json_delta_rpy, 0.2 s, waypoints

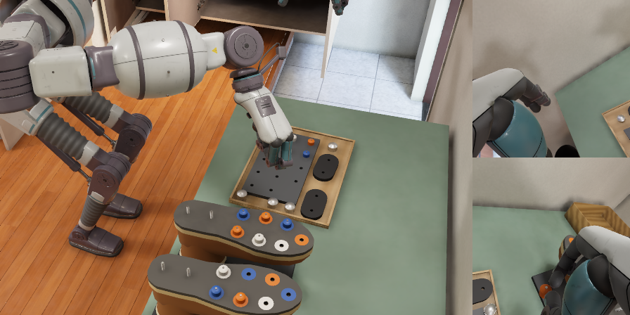R 761 -457 202, 0 1 -100, 65 -76 0, 1, tips 25 43 133, 27 72 136, 8 56 79. L 760 -24 346, 0 0 -100, -100 0 0, 119, tips 22 14 152, 30 -130 154, 6 -130 154. Base. Camera 921 -1332 1052, -19 70 -69, 97 26 0

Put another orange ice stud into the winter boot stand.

{"right": {"position": {"x": 11.9, "y": -51.4, "z": 11.3}, "rotation": {"roll": -0.4, "pitch": 0.0, "yaw": 0.1}, "grip": 0.00, "thumb": {"thumb_x": 0.3, "thumb_y": 4.8, "thumb_z": -2.6}, "index": {"index_x": 1.1, "index_y": -5.4, "index_z": -2.9}, "middle": {"middle_x": 0.0, "middle_y": 0.0, "middle_z": -1.0}}, "left": {"position": {"x": -0.1, "y": 0.0, "z": -0.2}, "rotation": {"roll": 0.1, "pitch": 0.1, "yaw": 0.0}}, "base": {"forward": 0.1, "left": -0.1, "turn_left": 0.0}}
